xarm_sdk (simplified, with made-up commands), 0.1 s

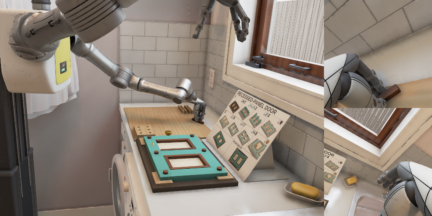R 625 -316 528, 0 0 -100, 99 -11 0, 104, tips 9 -10 133, 25 112 135, 7 113 135, -11 113 131. L 749 461 26, 4 3 -100, -84 -54 -5, 8, tips 16 -36 135, 25 -60 136, 7 -61 135, -11 -60 132. Base. Camera 423 -1147 560, 7 96 -28, 100 -6 5
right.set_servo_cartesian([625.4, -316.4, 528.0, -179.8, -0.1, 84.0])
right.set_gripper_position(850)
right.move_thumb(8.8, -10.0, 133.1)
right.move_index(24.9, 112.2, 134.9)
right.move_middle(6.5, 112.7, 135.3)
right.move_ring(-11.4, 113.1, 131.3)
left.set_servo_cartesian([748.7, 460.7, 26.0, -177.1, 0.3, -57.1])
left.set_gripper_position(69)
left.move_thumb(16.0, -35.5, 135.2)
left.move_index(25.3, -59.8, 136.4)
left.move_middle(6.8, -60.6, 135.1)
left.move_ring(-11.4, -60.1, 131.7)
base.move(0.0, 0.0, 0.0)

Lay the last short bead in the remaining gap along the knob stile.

right.set_servo_cartesian([626.6, -315.8, 527.6, -179.8, 0.0, 84.0])
left.set_servo_cartesian([747.5, 459.6, 39.1, -177.1, 0.4, -57.0])
left.set_gripper_position(0)
left.move_thumb(18.7, -57.7, 128.1)
left.move_index(22.8, -47.4, 131.8)
left.move_middle(6.5, -57.1, 134.0)
left.move_ring(-11.3, -56.6, 130.2)
